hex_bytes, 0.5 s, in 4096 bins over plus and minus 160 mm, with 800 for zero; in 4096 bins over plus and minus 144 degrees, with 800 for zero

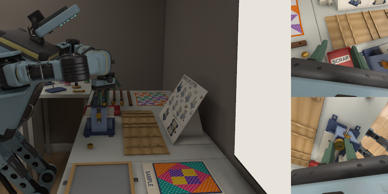R -201 383 1277, -1 100 0, -73 -1 -68, 26. L -173 385 1641, 67 71 -23, -33 1 -94, 61. Base. Camera 554, 1 26 96, 100 -2 0

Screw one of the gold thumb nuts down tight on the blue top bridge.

7FC8038007FD8008CCD75800800800800800800723800800800
